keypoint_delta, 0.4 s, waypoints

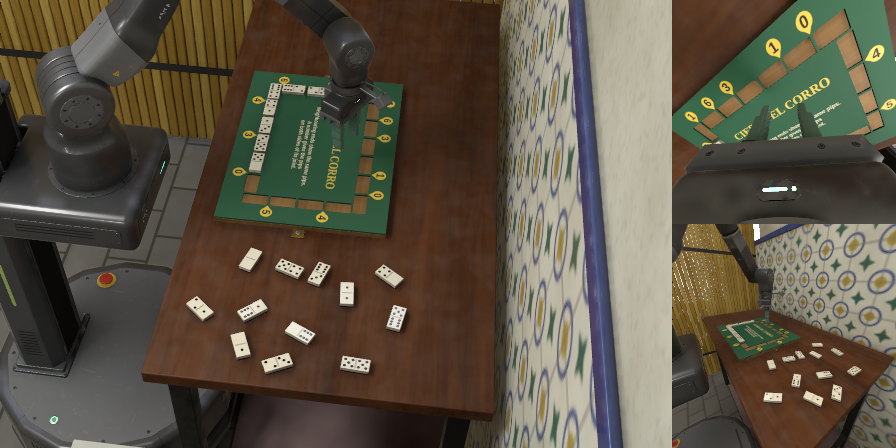R 38 1288 1368, 0 100 1, -60 0 -80, 38. Base. Camera 1373, 1 75 66, 100 -1 0

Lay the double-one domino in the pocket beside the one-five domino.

R500500350517500482486500517 B500500500
